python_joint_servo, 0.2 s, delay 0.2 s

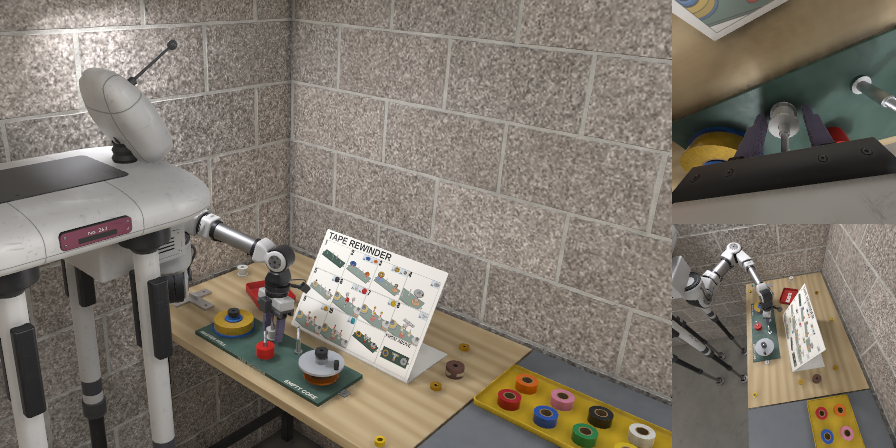R joints -62 97 102 132 87 79 -60, 569 -12 31, -11 1 -99, -15 -99 0, 49. Torso joints 641. Base. Camera -529 -1218 996, 69 62 -36, 68 -74 3
arm.servo_j([-1.081, 1.698, 1.780, 2.301, 1.511, 1.385, -1.043])
arm.gripper.move(0.049)
torso.move(0.641)
base.move(0.000, 0.000, 0.000)

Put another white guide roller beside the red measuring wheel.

arm.servo_j([-1.088, 1.750, 1.675, 2.282, 1.404, 1.436, -0.983])
arm.gripper.move(0.058)
